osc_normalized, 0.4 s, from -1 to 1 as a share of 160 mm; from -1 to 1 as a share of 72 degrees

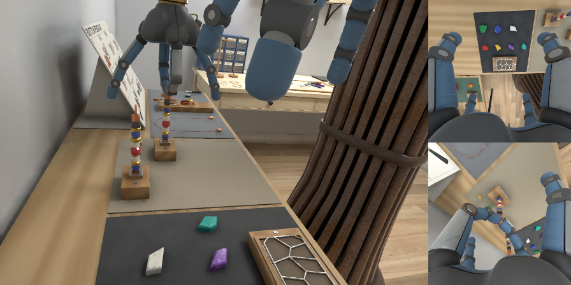R 689 -121 155, 0 0 -100, 24 97 0, 1, tips 0 -10 162, 115 0 177, 0 10 162, -116 0 177. L 752 279 292, 11 -4 -99, 38 -92 8, 195, tips 0 110 179, 110 0 179, 0 -110 179, -110 0 179. Camera 952 411 319, -55 -72 -42, -82 56 12

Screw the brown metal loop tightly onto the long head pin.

[0.002, -0.001, 0.003, 0.000, 0.000, 0.000, 0.83, 0.000, -0.056, 0.005, 0.155, 0.000, -0.094, 0.000, 0.039, 0.001, -0.147, 0.000, -0.089, 0.000, 0.000, 0.000, 0.000, 0.000, 0.000, -1.00, 0.000, 0.000, 0.000, 0.000, 0.000, 0.000, 0.000, 0.000, 0.000, 0.000, 0.000, 0.000]
